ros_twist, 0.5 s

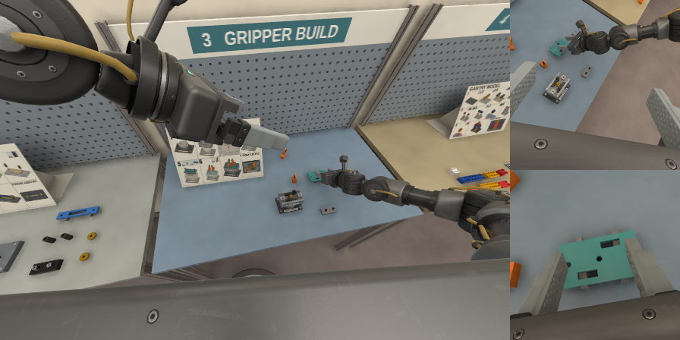R 590 -370 930, 74 10 -67, 14 -99 0, 58. L 335 -17 1449, 32 -74 -59, -88 -47 12, 110. Base. Camera 123 -5 1612, 59 -4 -80, -6 -100 0

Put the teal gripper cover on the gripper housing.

right_twist: {linear: {x: 0.026, y: 0.005, z: -0.043}, angular: {x: 0.00, y: 0.00, z: -0.02}}
right_gripper: {position: 0.110}
left_twist: {linear: {x: 0.000, y: 0.000, z: 0.000}, angular: {x: 0.00, y: 0.00, z: 0.00}}
left_gripper: {position: 0.110}
cmd_vel: {linear: {x: 0.000, y: 0.000}, angular: {z: 0.000}}
